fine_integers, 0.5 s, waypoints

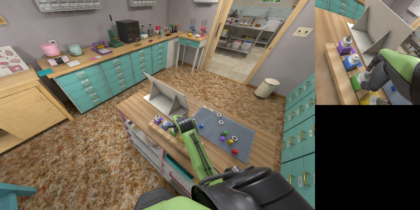R 448 -242 116, 0 0 -100, 94 -35 0, 20, tips 15 23 125, 15 69 126, 7 45 69, -11 42 61. Base. Head -17 46. Camera 127 -24 709, 66 -21 -72, -30 -95 0
44817,-24201,11581,-25842,-17855,-9,1971,1493,2253,12453,1489,6935,12579,655,4513,6891,-1060,4213,6149,0,0,0,-3014,8006

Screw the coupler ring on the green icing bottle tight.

44830,-24221,11561,-25844,-17847,-2,914,-419,3093,12418,3333,6142,12542,652,4510,6809,-1059,4211,6158,-4,0,1,-3008,8004
